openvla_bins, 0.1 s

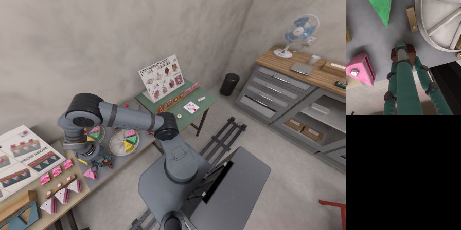R -422 294 732, -1 60 80, 34 -75 57, 40. Base. Camera 799, 0 -60 -80

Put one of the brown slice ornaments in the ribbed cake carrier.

128 127 127 128 128 128 61 128 128 128
